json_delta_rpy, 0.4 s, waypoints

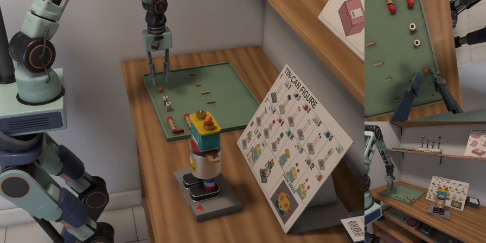R 433 207 68, 0 0 -100, -100 -5 0, 33. Base. Camera 222 -1551 1012, 14 83 -54, 98 -18 -4

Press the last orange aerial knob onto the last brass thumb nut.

{"arm": {"position": {"x": -0.8, "y": -1.1, "z": -16.5}, "rotation": {"roll": 0.3, "pitch": 0.1, "yaw": 0.3}}, "base": {"forward": -0.1, "left": 0.1, "turn_left": 0.0}}
